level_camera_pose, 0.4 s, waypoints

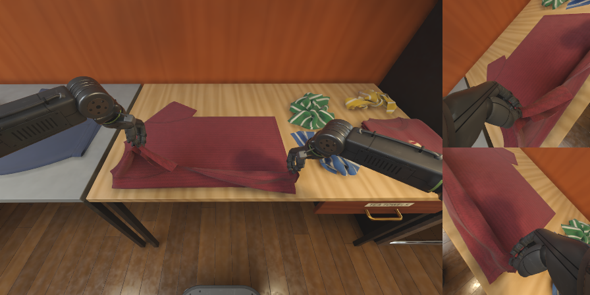R 247 525 353, 1 95 -32, -24 31 92, 0, tips 15 38 102, 19 50 105, 3 48 105, -11 44 102, -24 45 92. L -252 424 377, -2 95 -30, -19 -30 -94, 0, tips 12 -41 101, 18 -49 105, 3 -46 104, -10 -43 102, -23 -45 92. Base. Head 0 49. Camera 1380, 0 75 66, 100 0 0
R562631338501595468476531592000t500500500i500500500m500500500r500500500l500500500 L437606344498595470481470406000t500500500i500500500m500500500r500500500l500500500 B500500500 E500500

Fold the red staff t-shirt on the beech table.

R562633343501592461478538590000t504533477i498478490m501489494 L437613358499596472481472406000t507469477i499524488m501509495r500499500
